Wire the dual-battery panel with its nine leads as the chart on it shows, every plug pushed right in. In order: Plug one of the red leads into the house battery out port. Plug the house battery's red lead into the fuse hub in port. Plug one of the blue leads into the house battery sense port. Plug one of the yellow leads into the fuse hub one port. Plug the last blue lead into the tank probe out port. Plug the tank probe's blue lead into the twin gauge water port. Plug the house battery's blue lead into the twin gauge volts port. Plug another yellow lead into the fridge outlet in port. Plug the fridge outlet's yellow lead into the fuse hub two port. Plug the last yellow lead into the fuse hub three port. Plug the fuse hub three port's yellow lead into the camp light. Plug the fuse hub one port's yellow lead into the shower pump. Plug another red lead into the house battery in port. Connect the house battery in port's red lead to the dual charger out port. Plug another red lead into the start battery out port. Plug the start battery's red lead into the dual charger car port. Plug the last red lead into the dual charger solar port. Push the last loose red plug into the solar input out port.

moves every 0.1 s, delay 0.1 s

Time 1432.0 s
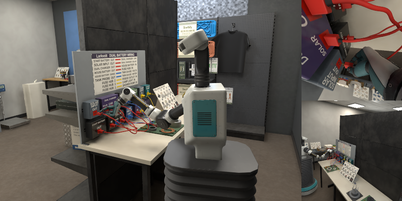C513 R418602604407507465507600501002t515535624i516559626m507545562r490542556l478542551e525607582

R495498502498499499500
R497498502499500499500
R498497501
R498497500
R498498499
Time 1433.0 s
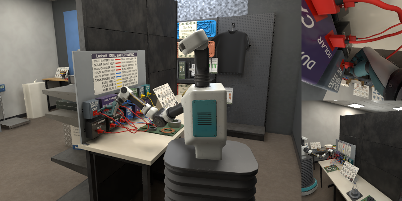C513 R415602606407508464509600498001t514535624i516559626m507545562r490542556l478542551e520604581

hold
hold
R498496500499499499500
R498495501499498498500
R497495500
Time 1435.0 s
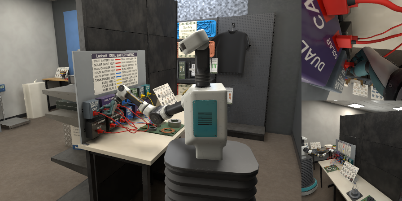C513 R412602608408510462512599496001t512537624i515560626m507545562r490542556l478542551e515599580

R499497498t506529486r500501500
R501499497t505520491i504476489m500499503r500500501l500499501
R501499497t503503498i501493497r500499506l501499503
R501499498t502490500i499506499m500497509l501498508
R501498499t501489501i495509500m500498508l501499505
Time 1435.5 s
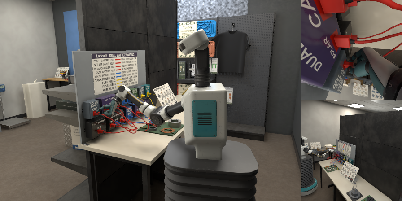C513 R413602607408509462511599496002t515535624i519561626m507544565r490541559l478541553e516600581

Rt501488501i497509500m500499507r500498504l500499503
Rt500495500i498505500m500501504l500500503
Ri499501500m500501502r500499503
Rt500501500i500499500l501500504
Rr500501501
hold
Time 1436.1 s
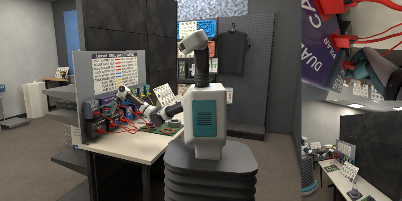C513 R413602607408509462511599496016t515525624i515569626m507543574r490540566l479539560e516601581

R504498498t500488500i500512500
R511497497t500483500i500517500
R519495497
R526490498
R526483498500499500500l500500499
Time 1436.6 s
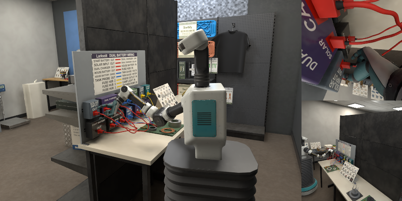C513 R417601607408509463511599496039t515510624i515585626m507543574r490540566l479539561e520603582

R522477497
R515471497500499501500
R511467498501499501500l500500499
R506461502506499505500
R500458507513499512500
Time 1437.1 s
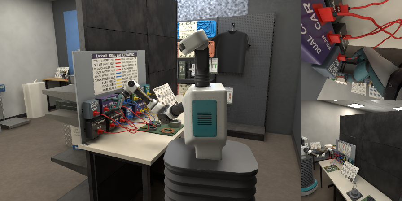C513 R426589607408508462510599498041t515508624i515586626m507543574r490540566l479539560e528601589

R495456513519500517500
R493456515523500519500
R493457515525500520500
R495458515526501519500
R496460514526502518500
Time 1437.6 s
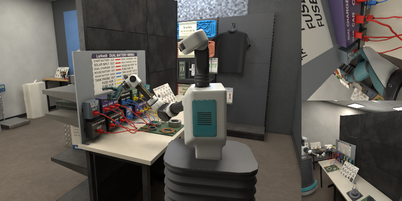C513 R423569614408495462482593531041t515508624i515586626m507543574r490540566l479539560e528597591

R497462513526503517500
R498463512527503517500
R500463511528504516500
R502463510528505515500
R503464509528506514500
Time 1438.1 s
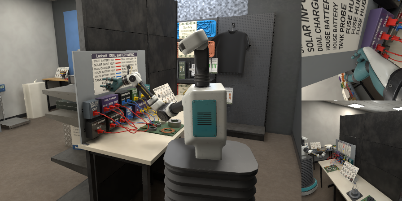C513 R422551621409486461462562569041t515508624i515586626m507543574r490540566l479539560e527597591

R505465508528506513500
R506466507528507512500
R507467506529508512500
R508468505528509511500
R509468504528510510500
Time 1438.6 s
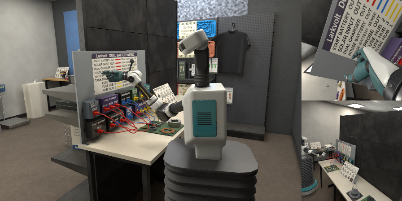C513 R424535625408485464462514592041t515508624i515586626m507543574r490540566l479539560e526597590

R511468503528510510500
R511470502529511509500
R512471501528511508500
R512474500526511507500
R511476499523511506500
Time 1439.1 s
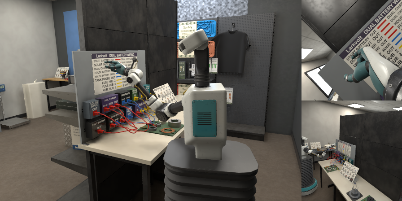C513 R428521628405486474480465591041t515508624i515586626m507543574r490540566l479539560e525597589

R509481498519509505500
R507486497514506503500
R504491497509504502500
hold
R501497498
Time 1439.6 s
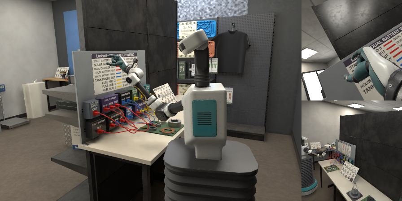C513 R432514628403486482493442581041t515508624i515586626m507543574r490540566l479539560e524597589

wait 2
R502497498501500500500
R505492497505502501500
R510483494513506503500
R516473490523511505500
R521465484533516507500
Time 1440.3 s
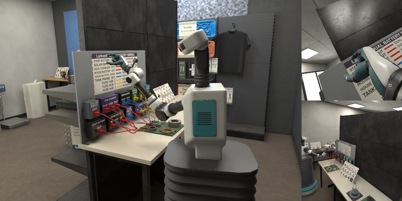C513 R433512628402485484497436577041t515508624i515586626m507543574r490540566l479539560e524596590

R525461478540520508500
R527460471546523509500
R527462464549525509500
R524467460550526509500
R519475459547524509500
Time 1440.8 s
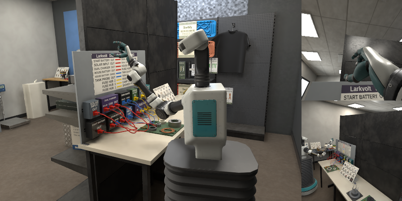C513 R445494618403475505525404515041t515508624i515586626m507543574r490540566l479539560e525594591

R514482461543521508500
R510488465536518507500
R507492473528514505500
R505495482518508503500
R503497491
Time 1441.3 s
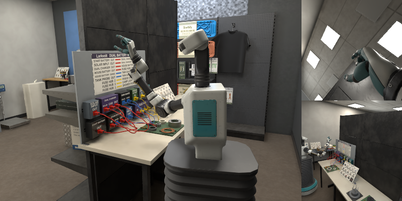C513 R452486602412456515530422445041t515508624i515586626m507543574r490540566l479539560e525591593

R501498496502500501500
hold
R500498498500500500500
hold
R501498497502501500500
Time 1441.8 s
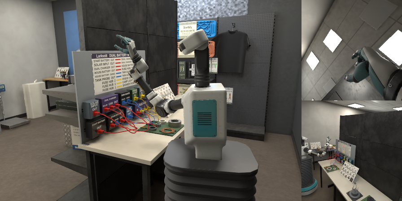C513 R452486600413453514529427438041t515508624i515586626m507543574r490540566l479539560e525591593

R501500496504502500500
R500502495508504500500
R498506493513507499500
R497509491519509499500
R496512489523511499500
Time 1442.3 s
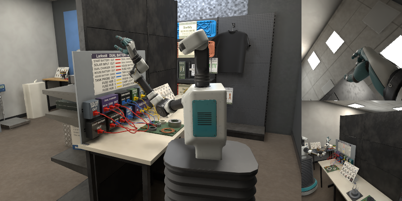C513 R452487598413452514525433430041t515508624i515586626m507543574r490540566l479539560e526590593

R495514489526512499500
R495515488528512498500
R496516489529511497500
R497517490529511497500
R497517491529510497500
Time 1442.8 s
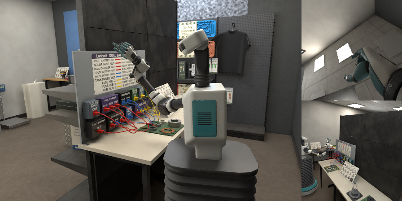C513 R450495594415448510508470405041t515508624i515586626m507543574r490540566l479539560e529588596

R498518492530509497500
R499518492530508497500
R499520493529507497500
R499521494529507496500
R500521495530506496500
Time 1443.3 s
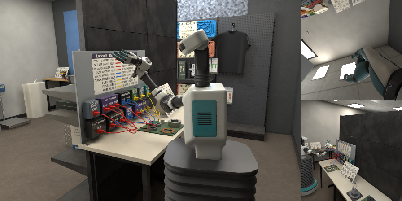C513 R448505590414449497492519402041t515508624i515586626m507543574r490540566l479539560e533585599

R502521496530505495500
R503522497530504495500
R503523498530503494500
R504523499530502494500
R505524500530501493500
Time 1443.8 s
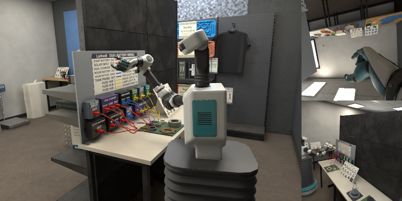C513 R448517588410460481487564424041t515508624i515586626m507543574r490540566l479539560e536581602

R506524501530500492500
R507525502530500491500
R508525503529499490500
R509525503527498489500
R509522503524498489500
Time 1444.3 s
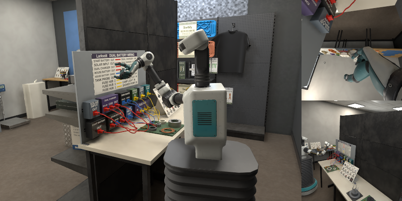C513 R451531589407485467497594466041t515508624i515586626m507543574r490540566l479539560e536578603

R507518503520498491500
R506513502514498493500
R505508501509498495500
R503503499
R502500498502500499500
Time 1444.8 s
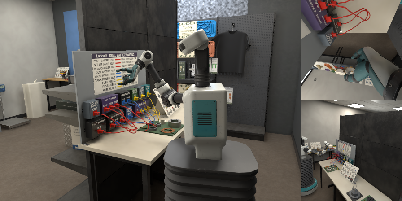C513 R454541591408508462510599495041t515508624i515586626m507543574r490540566l479539560e534577602

hold
R501498499
hold
R506497498
R513497496
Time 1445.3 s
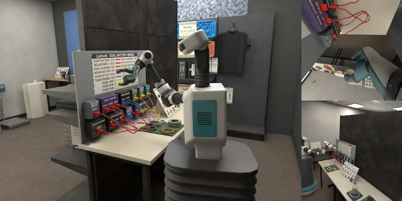C513 R454541591408509463511599497041t515508624i515586626m507543574r490540566l479539560e534577602

R521494496499500500500
R525489496
R525483497
R520478497
R503478498500500502500
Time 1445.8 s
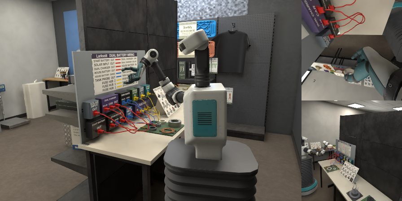C513 R463538591408509463511599496041t515508624i515586626m507543574r490540566l479539560e543574606

R484482499498501506500
R473500500499501504500
R473517501501500500500
R481524501502499496500
R489520500502499496500
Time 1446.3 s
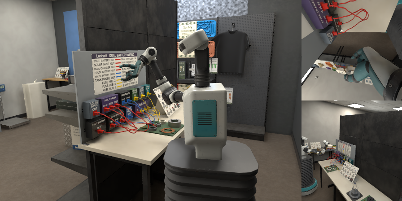C513 R457535591407505463508600495041t515508624i515586626m507543574r490540566l479539560e535574603

R495511499
hold
hold
hold
hold
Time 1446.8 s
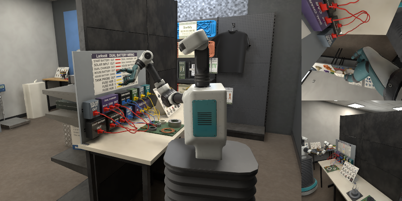C513 R454541591408509462511599497041t515508624i515586626m507543574r490540566l479539560e534577602

hold
hold
hold
hold
hold
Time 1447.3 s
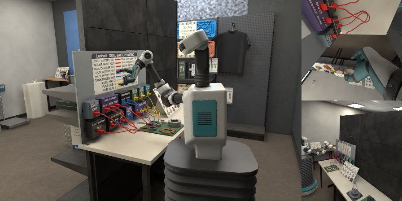C513 R454541591408509462511599497041t515508624i515586626m507543574r490540566l479539560e534577602

done
